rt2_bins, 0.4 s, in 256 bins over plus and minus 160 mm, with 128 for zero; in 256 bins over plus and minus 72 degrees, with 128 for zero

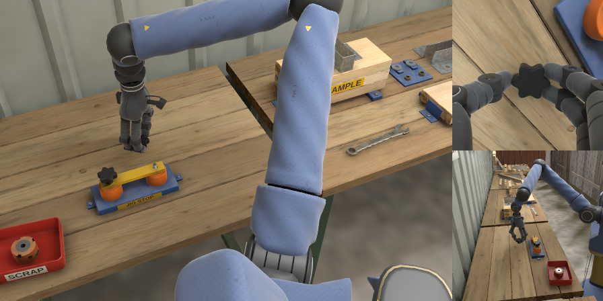R 499 -656 66, 0 0 -100, 7 100 0, 35, tips 0 -30 176, 15 28 178, -15 28 178. Base. Camera 63 290 1035, 14 -69 -71, -98 -20 0

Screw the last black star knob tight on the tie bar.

0 105 159 174 128 128 172 220 128 128 128 128 128 128 128 128 128 128 128 128
